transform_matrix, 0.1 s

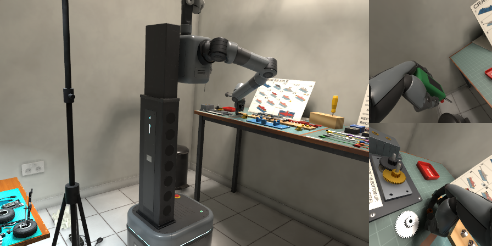R 573 0 805, 4 3 -100, 85 52 5, 2, tips 16 31 108, 25 55 109, 6 44 67, -13 41 60. L 646 401 1072, 0 0 -100, -100 -8 0, 36, tips 16 -18 123, 26 -70 124, 6 -70 125, -16 -87 121. Base. Camera -980 -1182 1135, 65 73 -21, 75 -66 5
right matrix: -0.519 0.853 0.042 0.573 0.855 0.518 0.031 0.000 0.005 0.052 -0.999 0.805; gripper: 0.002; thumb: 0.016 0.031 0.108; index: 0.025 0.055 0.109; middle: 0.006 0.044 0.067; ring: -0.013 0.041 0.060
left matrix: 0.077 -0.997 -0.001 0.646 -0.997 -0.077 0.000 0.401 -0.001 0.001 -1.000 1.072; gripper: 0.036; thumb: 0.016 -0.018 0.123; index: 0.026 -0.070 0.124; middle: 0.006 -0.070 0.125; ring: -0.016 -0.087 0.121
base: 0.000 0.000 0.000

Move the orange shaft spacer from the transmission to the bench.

right matrix: -0.518 0.854 0.044 0.573 0.855 0.517 0.030 0.001 0.003 0.054 -0.999 0.799; gripper: 0.000; thumb: 0.018 0.035 0.107; index: 0.024 0.051 0.108; middle: 0.006 0.044 0.068
left matrix: 0.077 -0.997 -0.001 0.646 -0.997 -0.077 0.000 0.401 0.000 0.001 -1.000 1.073; gripper: 0.021; thumb: 0.022 -0.055 0.111; index: 0.024 -0.046 0.116; middle: 0.006 -0.055 0.119
